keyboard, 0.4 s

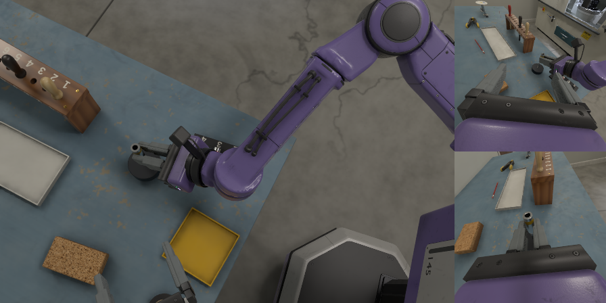R -159 751 238, -85 42 31, 35 1 94, 17. L -131 618 20, -41 40 82, 90 2 44, 94. Camera 1700, 0 95 31, 100 0 0

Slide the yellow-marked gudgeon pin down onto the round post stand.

R> f9 x17
